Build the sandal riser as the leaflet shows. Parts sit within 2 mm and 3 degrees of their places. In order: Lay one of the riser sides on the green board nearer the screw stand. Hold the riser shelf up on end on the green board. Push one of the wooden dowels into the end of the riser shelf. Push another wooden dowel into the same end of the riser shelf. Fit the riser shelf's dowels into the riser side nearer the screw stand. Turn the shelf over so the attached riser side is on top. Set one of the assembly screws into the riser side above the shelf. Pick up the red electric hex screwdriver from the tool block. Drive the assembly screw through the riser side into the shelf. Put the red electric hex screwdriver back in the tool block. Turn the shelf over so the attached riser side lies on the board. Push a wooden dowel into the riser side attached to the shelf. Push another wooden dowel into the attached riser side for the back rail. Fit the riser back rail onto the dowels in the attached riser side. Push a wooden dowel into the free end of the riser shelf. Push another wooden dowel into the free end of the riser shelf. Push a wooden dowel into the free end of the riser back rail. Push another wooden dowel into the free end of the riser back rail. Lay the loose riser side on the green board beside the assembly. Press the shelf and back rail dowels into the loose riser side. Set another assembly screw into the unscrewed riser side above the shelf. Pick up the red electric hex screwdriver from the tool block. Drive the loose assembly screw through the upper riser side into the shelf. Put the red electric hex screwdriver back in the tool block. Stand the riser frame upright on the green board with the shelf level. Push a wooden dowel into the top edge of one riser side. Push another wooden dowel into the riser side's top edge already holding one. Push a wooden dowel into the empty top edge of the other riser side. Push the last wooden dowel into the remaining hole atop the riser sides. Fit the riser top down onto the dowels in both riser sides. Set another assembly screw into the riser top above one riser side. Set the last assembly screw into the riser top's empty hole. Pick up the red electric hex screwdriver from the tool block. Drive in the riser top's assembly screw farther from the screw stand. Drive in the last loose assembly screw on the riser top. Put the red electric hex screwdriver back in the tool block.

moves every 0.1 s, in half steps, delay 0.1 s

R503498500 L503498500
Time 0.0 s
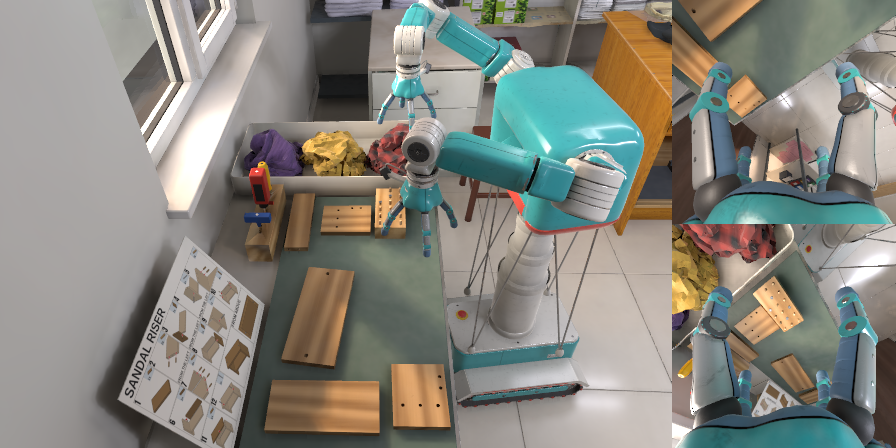C543 R537686553500600500509500400126t500427623i572500623m500572623r428500623e558646621 L533688448500600500492500600126t500573623i573500623m500427623r427500623e600647422

R500498500
R496498501498504504500
R487498500496508508500
R479498499496514514500
R469500500492520519500
R459498500489524524500
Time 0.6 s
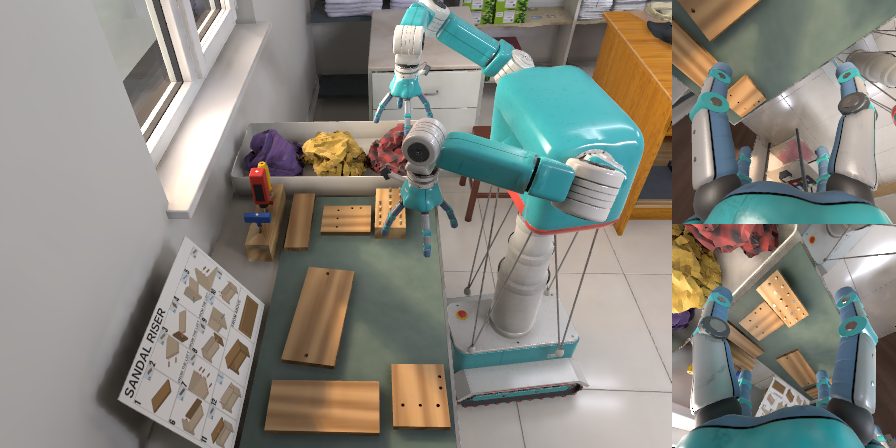C543 R534686553494600498503498400126t500427623i572500623m500572623r428500623e558646622 L533688448501600500492500600126t500573623i573500623m500427623r427500623e600647422

R450494502486526530500
R440490503481530534500
R434484502478532536500
R430478503473532540500e510492525
R429470504467530542500e513492531
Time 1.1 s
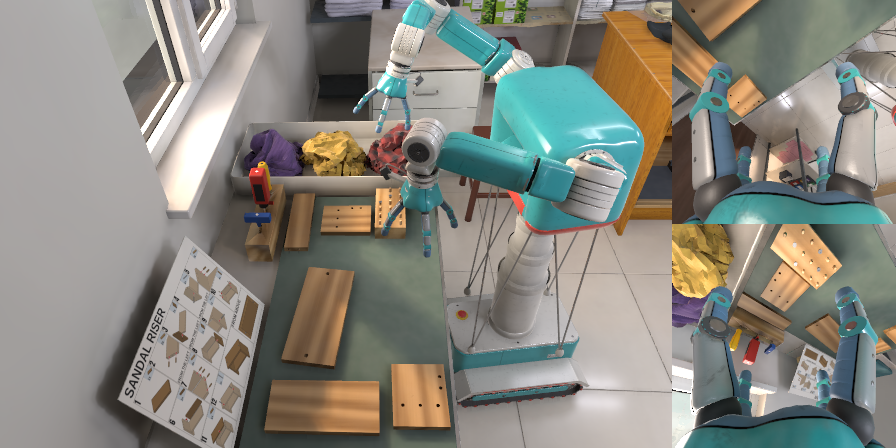C543 R519685553465593489480481404126t500427623i572500623m500572623r428500623e559645627 L533688448501600500492500600126t500573623i573500623m500427623r427500623e600647422

R431460504461526544500e513494535
R436452503459522544500e513494535
R443446503456516544500e515494537
R455440498452508542500e516496539
R469436497452498539500e517498540
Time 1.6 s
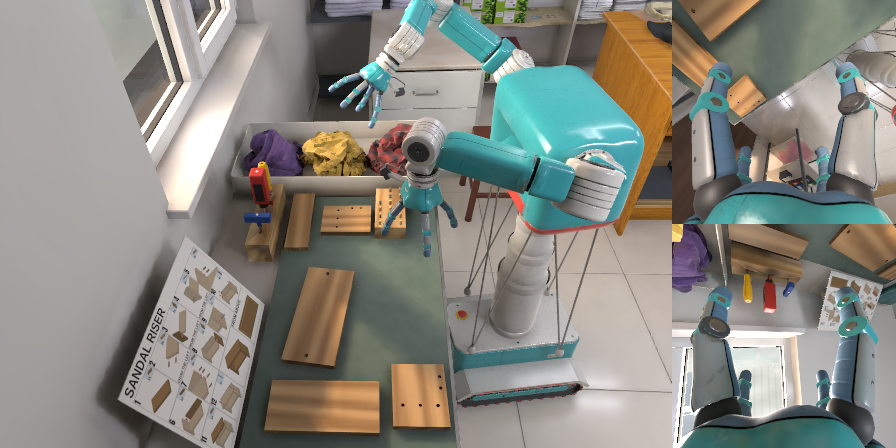C543 R499674553429564472476440424126t500427623i572500623m500572623r428500623e563643636 L533688448500600500492500600126t500573623i573500623m500427623r427500623e600647422

R488436492452488536500e520498540
R506438485453478531500e520500540
R525442477459466526500e520502540
R545448473468454521500e520500538
R564460471477446516500e521502535
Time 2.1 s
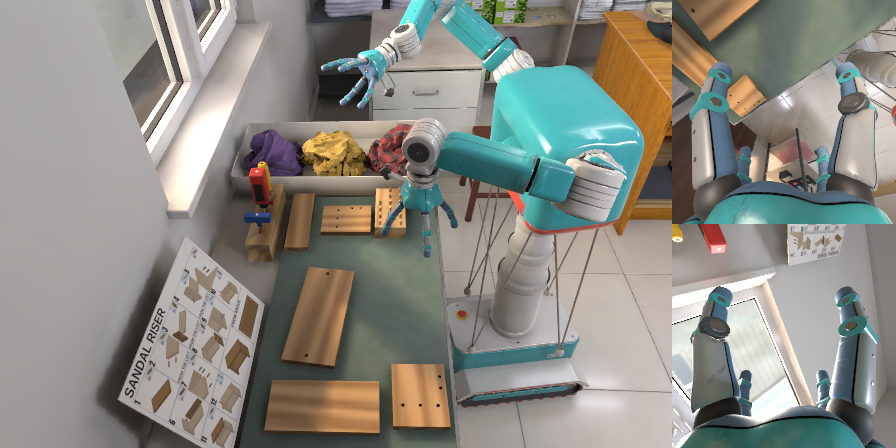C543 R497657549422522441507410456126t500427623i572500623m500572623r428500623e568643646 L533688448501600500492500600126t500573623i573500623m500427623r427500623e600647422

R577476474487444513500e519504533
R586498482499442506500e517504530
R590520493511442501500e518504529
R592540508520446496500e518504529
R589560523532452492500e520506528
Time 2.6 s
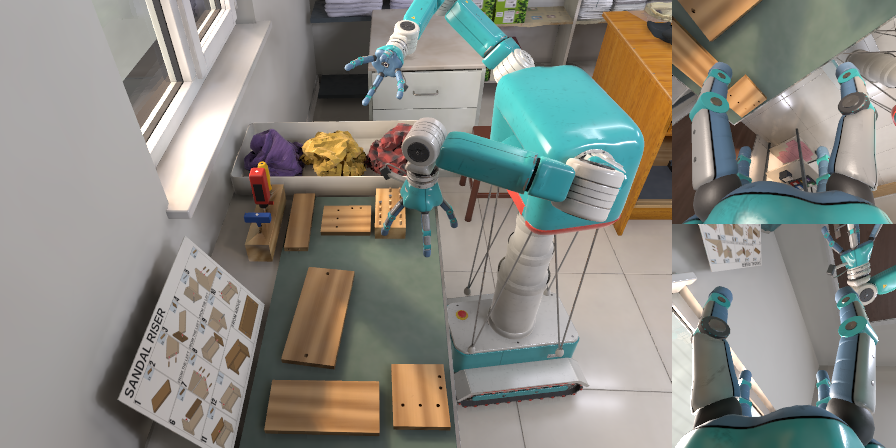C543 R518653543460512409532409474126t500427623i572500623m500572623r428500623e574643655 L533688448501600500492500600126t500573623i573500623m500427623r427500623e600647422

R582574537541458490500e519504526
R570586554548464486500e517506524
R559590568553472485500e518504522
R547592583557482484500e518506522
R536586592560490487500e516506520
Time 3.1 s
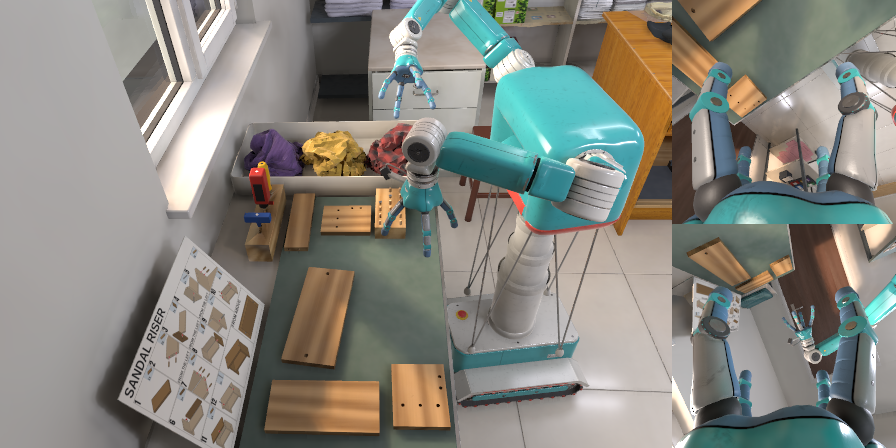C543 R539675555497549413535419453126t500427623i572500623m500572623r428500623e579645662 L533688448501600500492500600126t500573623i573500623m500427623r427500623e600647422

R527580599561496489500e515506519
R517570603559502490500e515504516
R510558603556508493500e514504514
R505548601553510495500e513504513
R502538597550512498500e512504511
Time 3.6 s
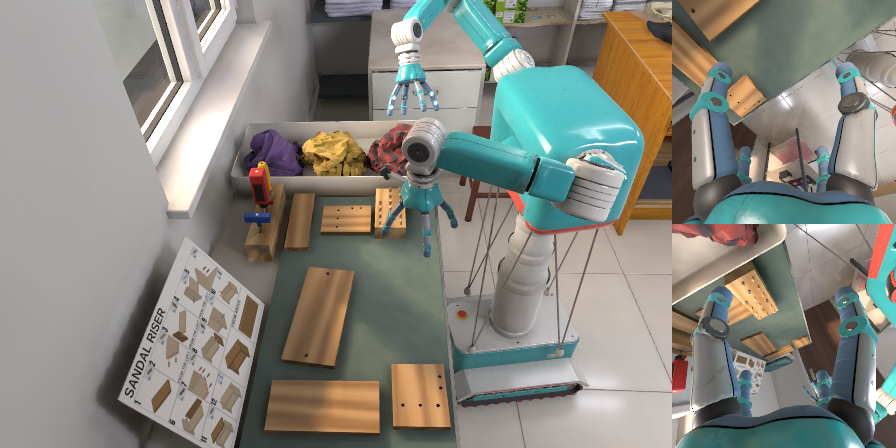C543 R545697582505586450528451418126t500427623i572500623m500572623r428500623e584646668 L533688448501600500492500600126t500573623i573500623m500427623r427500623e600647422

R501528590546514499500e510504510
R499520581540516501500e509504508
R497512569534514501500e506504508
R498506558530512502500
R498504545523510502500
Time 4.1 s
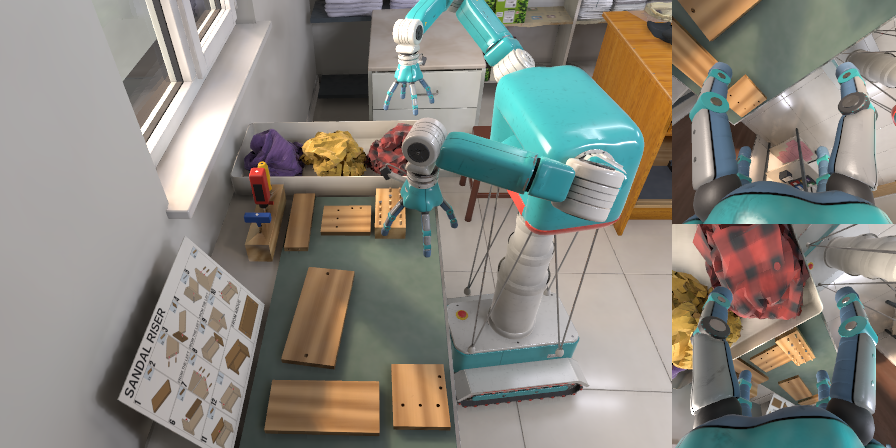C543 R544706606502599487516487402126t500427623i572500623m500572623r428500623e587648671 L533688448501600500492500600126t500573623i573500623m500427623r427500623e600647422

R501502533515508503500
R502500522510506502500
hold
R501496502502500499500
hold
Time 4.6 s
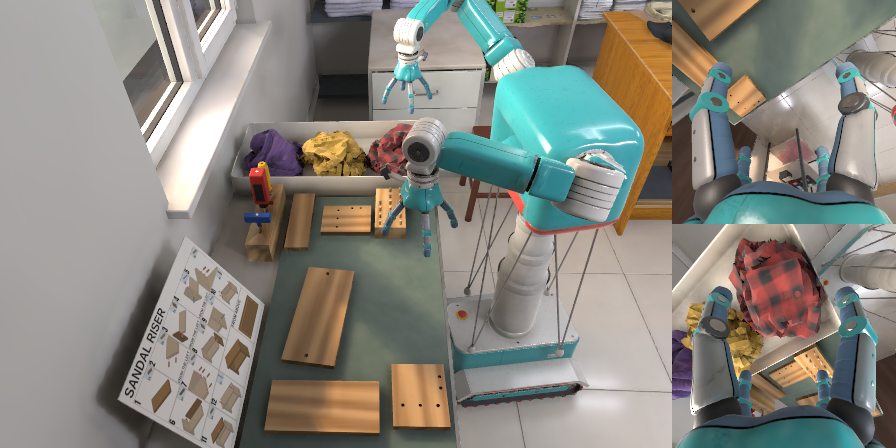C543 R544707614500600500509500400126t500427623i572500623m500572623r428500623e588648672 L533688448501600500492500600126t500573623i573500623m500427623r427500623e600647422

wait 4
R503496500
hold
hold
hold
R502494499 L500492500
R503484500e495504507 L503484500e495502494
R503472500e490498510 L503472500e493498488
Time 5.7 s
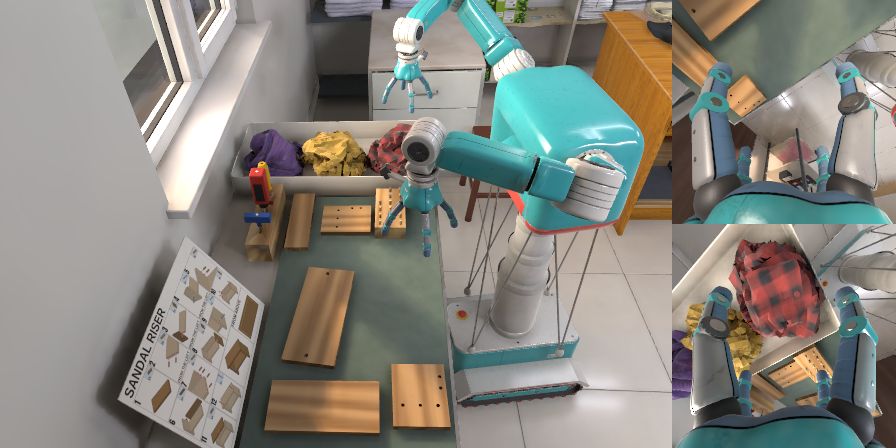C543 R544706614500600500509500400126t500427623i572500623m500572623r428500623e588648671 L533687448501600500492500600126t500573623i573500623m500427623r427500623e600647423

R503462500e491486508 L503462500e491488489
R502452499e494478505 L503452500e492480494
R501446502e494476505 L502446499e492476496
R501448502e495472504 L500448500e493472498
R503456500e497470503 L501454502e495472497
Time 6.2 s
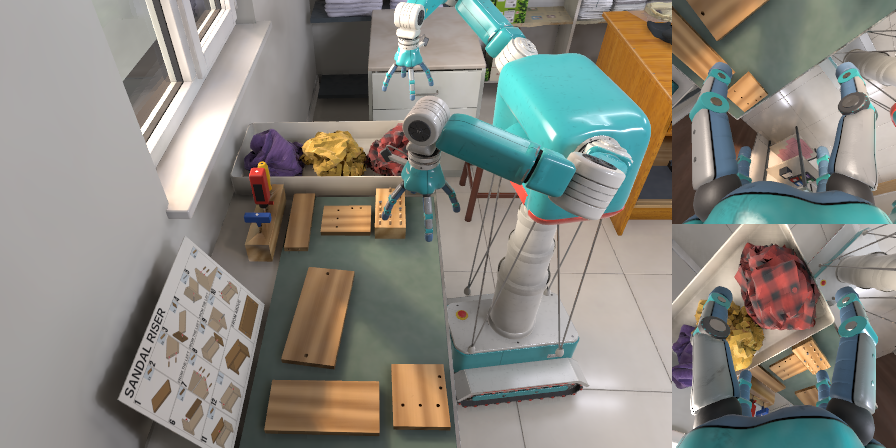C543 R544694614500600500509500400126t500427623i572500623m500572623r428500623e586644673 L533675447500600500492500600126t500573623i573500623m500427623r427500623e597643421

R502458499e496470501 L503458500e496472498
R502460499e496470501 L502460499e496472498
R500458500e497470503 L501458502e496470498
R501456502e497470503 L501456502e496470498
R503458500e497470503 L503458500e496470498
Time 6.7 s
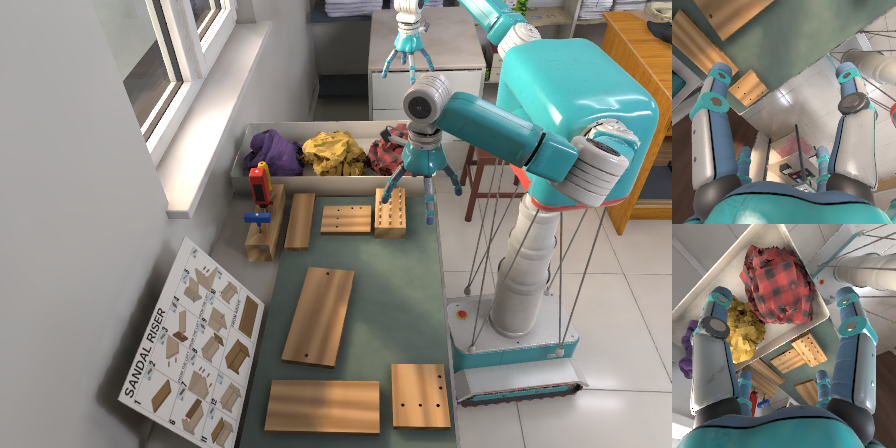C543 R544683614500600500509500400126t500427623i572500623m500572623r428500623e585635674 L533664448500600500493500600126t500573623i573500623m500427623r427500623e596635420

R503460500e496470501 L502460499e496470498
R502460499e496470501 L502460499e496470498
R500460500e496470501 L501460502e496470498
R501460502e496472501 L501458502e496470498
R503456500e494472502 L501458502e494472499
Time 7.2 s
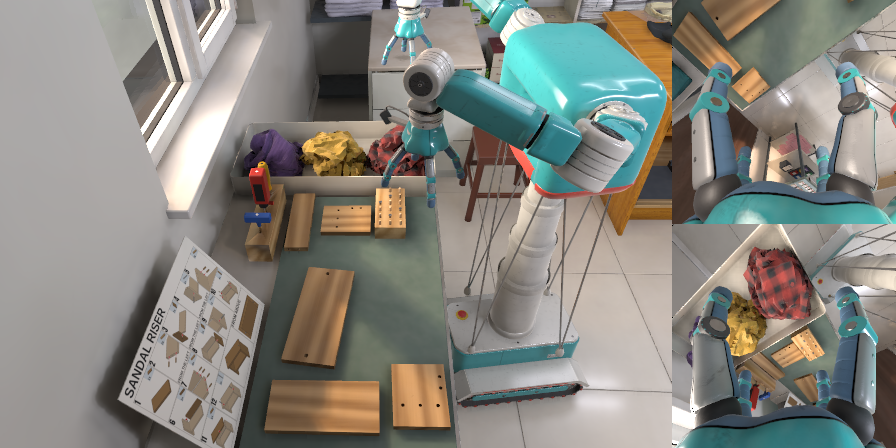C543 R544672614500600500509500400126t500427623i572500623m500572623r428500623e584627674 L533654448500600500493500600126t500573623i573500623m500427623r427500623e595627420

R503456500e494472502 L502458499e493474498
R502462499e494474502 L502462499e495474497
R500470500e493478504 L503468500e496478495
R501482502e493492504 L503480500e495490497
R503492500e494504502 Le496502498
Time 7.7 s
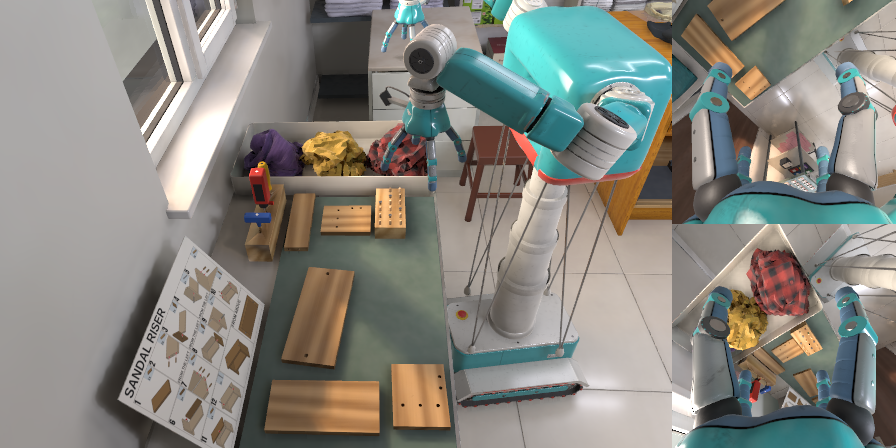C543 R544663614500600500509500400126t500427623i572500623m500572623r428500623e582620675 L533645448500600500493500600126t500573623i573500623m500427623r427500623e594620419

hold
L501496502
hold
hold
B500500501
B500500507
